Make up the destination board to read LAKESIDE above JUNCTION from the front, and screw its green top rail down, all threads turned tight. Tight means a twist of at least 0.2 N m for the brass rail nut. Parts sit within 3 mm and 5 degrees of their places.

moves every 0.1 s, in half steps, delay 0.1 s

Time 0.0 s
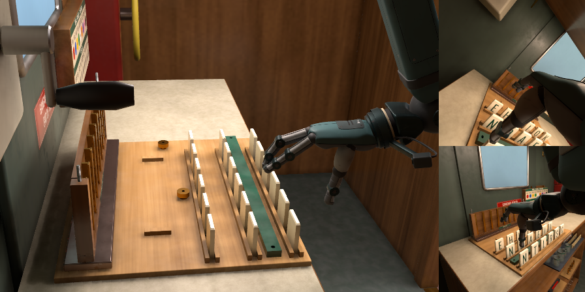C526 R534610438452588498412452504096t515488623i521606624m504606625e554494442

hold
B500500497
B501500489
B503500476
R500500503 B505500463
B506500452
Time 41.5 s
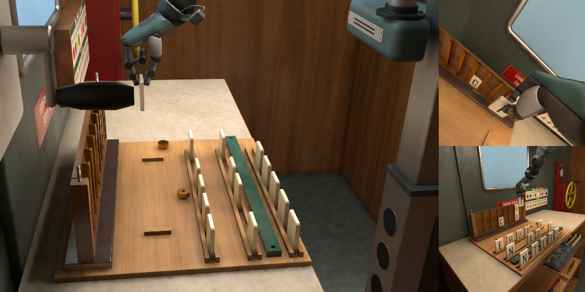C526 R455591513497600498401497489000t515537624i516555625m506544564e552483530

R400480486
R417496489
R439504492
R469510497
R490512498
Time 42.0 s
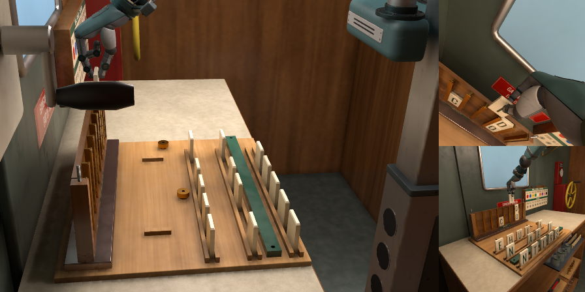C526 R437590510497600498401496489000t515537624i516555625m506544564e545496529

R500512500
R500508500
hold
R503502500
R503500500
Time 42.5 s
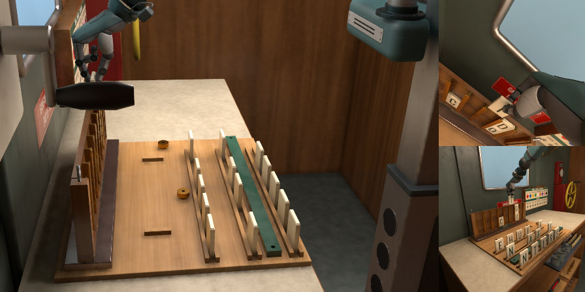C526 R436592510496600498401496489000t515537624i516555625m506544564e544499529

hold
hold
hold
R500504503
R499508504500502497500
R494510503
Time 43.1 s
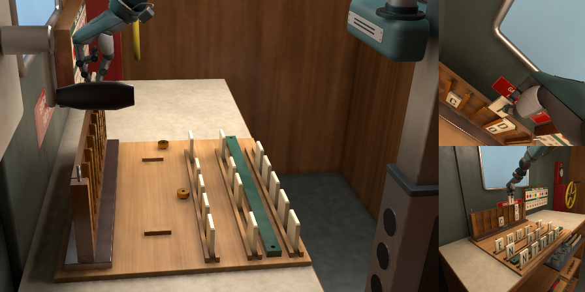C526 R436593510496600497401496489000t515537624i516555625m506544564e544500529

R492510500
R494510500
R500508500
R503510500
R503508500
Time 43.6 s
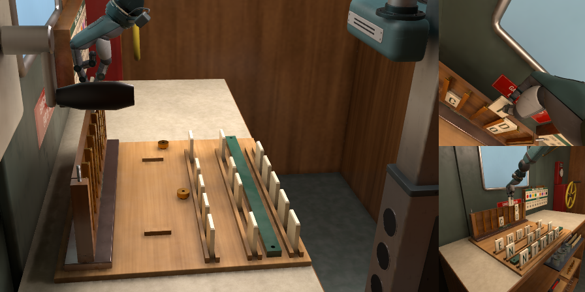C526 R435596510497600497401497489000t515537624i516555625m506544564e543503529

hold
R500502500
hold
hold
hold
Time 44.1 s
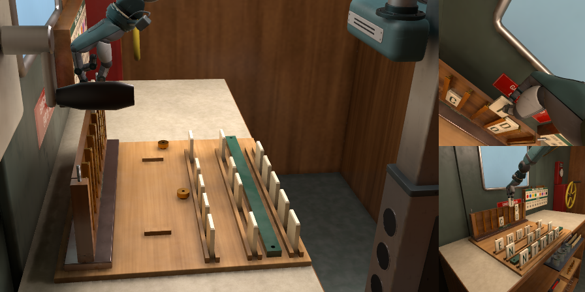C526 R435597510497600497401497489000t515537624i516555625m506544564e542503529

R503514500
R503532500t500507498i501493498m500501499
R501542501t500502499i500498499m500500499
R500540500t500499500i500501500m500499500
Rt500497500i499503500m500499501
R504502499t500495500i499505500
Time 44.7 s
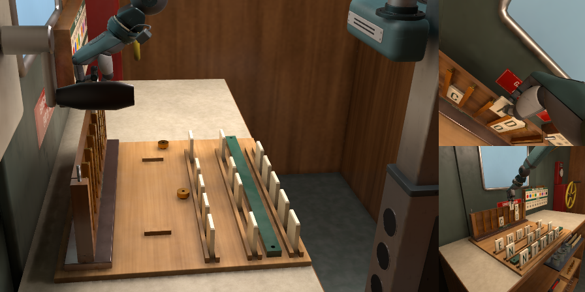C526 R436604510497600497401497489000t515536624i516556626m506544563e541508529

R516478499t500492500i499509500m500500502
R533468496500498500500t500494500i499507500m500500507
R565474492500496500500t500497500
R595490488i500501500m500500504
R609508486499498499500m500500502
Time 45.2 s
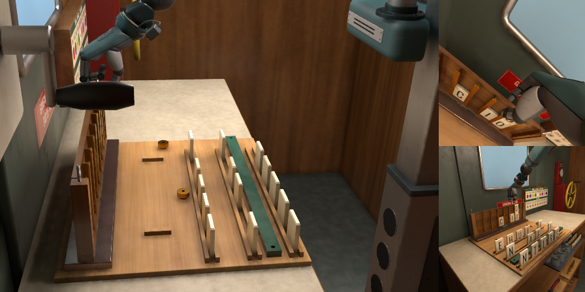C526 R442600510497600497401496488011t515529624i515565626m507543569e544499529

R609522486497498497500m500500502
R606536486496500496500
R605542487m500500502
R603544485496500496500m500500502
R603546485496500496500m500500502
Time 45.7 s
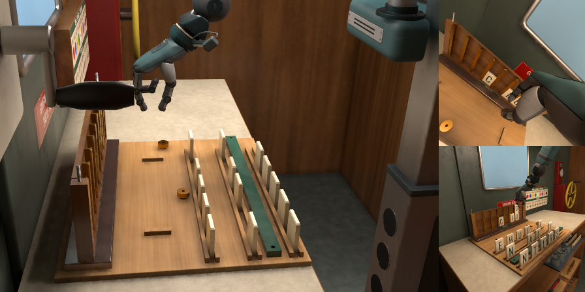C526 R470606506498600495401497487011t515529624i515565626m507543572e551485527

R602546487496500496500
R602546487496500496500
R602544487494500497500
R598542485
R578534488497498497500
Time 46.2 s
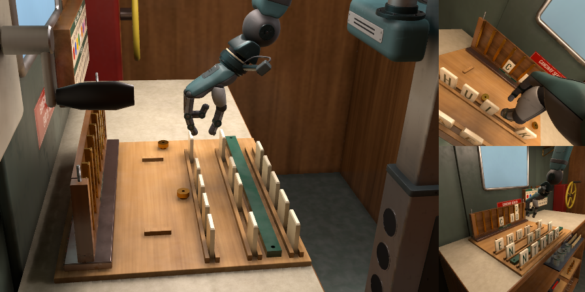C526 R496618503500600491401499487011t515529624i515565626m507543574e553483523

R551522492
R528512495499500499500
R514506497
R507502499
R503502497
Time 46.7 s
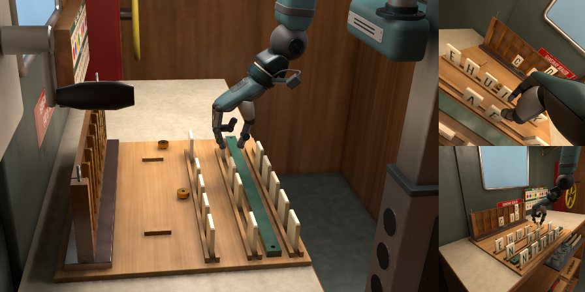C526 R508623502501599489401500487011t515529624i515565626m507543574e553485520

hold
R500500500
hold
hold
R500522500
R499546499499502499500t500505500i500494500
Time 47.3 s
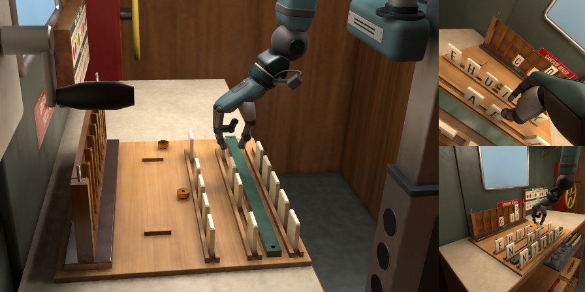C526 R509624502501599489401500487011t515529624i515565626m507543574e552486520

R500556500
R499548501t500505500i500494500
R500530500t500504500i501493500
R500512500t500504500i501494500
Rt500504500i501493500
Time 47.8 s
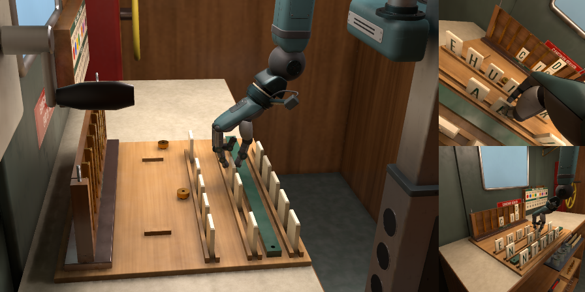C526 R508635501502599488401500487001t515535624i516557626m507543574e548496518

Rt500501500i500496499
Rt501504499i501494498
Rt501509497i502491496m500500497
R500496500t501510496i502491496
R500474500t501511497i502490497m500500497
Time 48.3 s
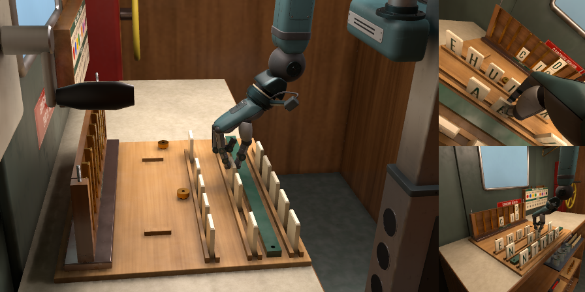C526 R508635501502599488401500488000t515535625i516554626m507543573e548495518

R500448500i501490497m500500497
R492422497m500500497
R476406493i501489496m500500497
R448412484499500501500
R425426478t501509497m500500497
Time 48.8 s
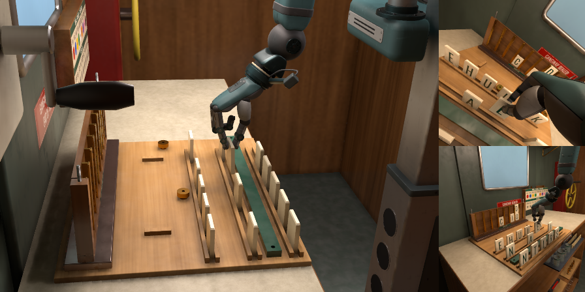C526 R506620501502599488401500488000t515536625i516554626m507544568e554483520

R410440474499500501500
R404446474500500503500
R404448474m500501497
R404448474500500503500
R403448472
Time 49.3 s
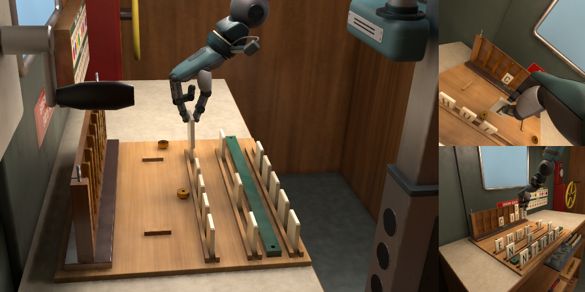C526 R482603494500599488401499488000t515536624i516554626m507544564e557479521

R403448472499500504500
R403448472
R404454474
R401466476
R401480479499502501500
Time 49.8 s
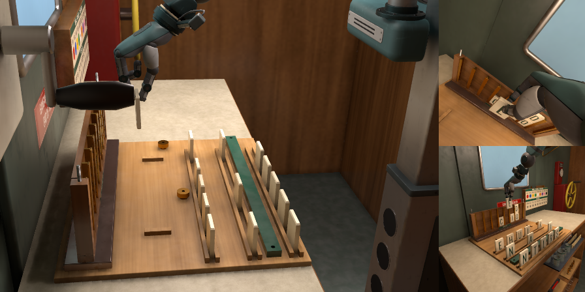C526 R459592487499599487401497488000t515536624i516554626m507545563e553484520

R415494485
R441504491
R469510497
R489514500
R499512501
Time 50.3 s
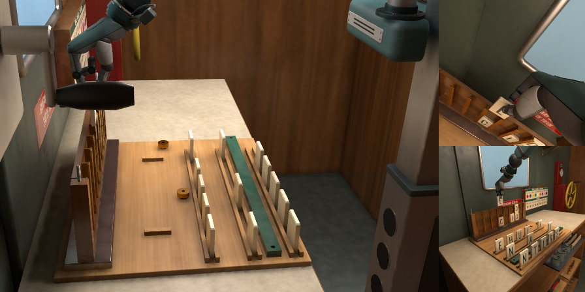C526 R441590483499599487401497489000t515536624i516554626m507545563e546500519

R500508500500500503500
hold
hold
hold
hold
hold
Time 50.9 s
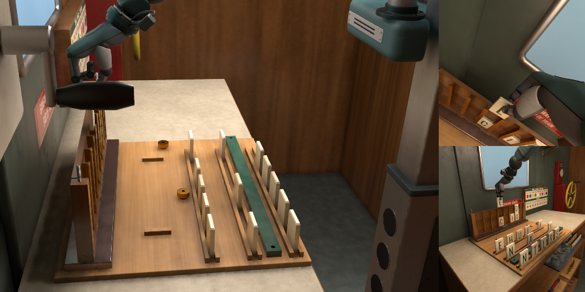C526 R440592483497599487401496488000t515536624i516554626m507545563e545501519

R501502501499502499500
R499504501
R494508500497502500500
R492510500
R497512500
R500510500500500500500
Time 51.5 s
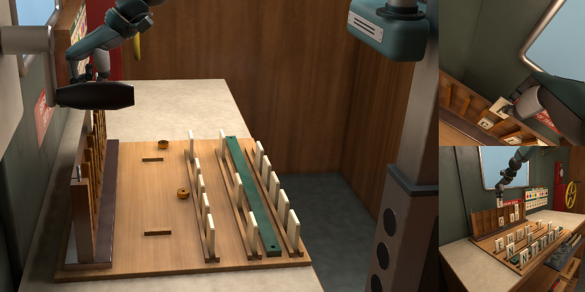C526 R439594483497599486401496490000t515536624i516554626m507545563e544504519

R501508501
R501506501
R501504501
R501502499
hold
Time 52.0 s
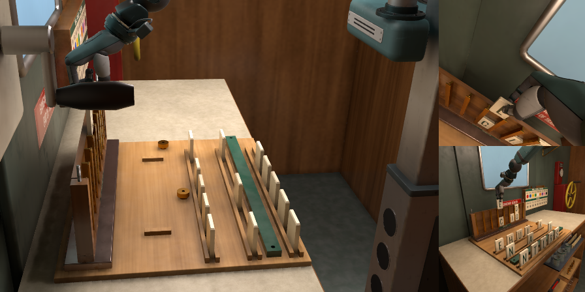C526 R439596484497599486401496490000t515536624i516554626m507545563e544504518

hold
Rt502510497i502491497
hold
R501502501
R501516501
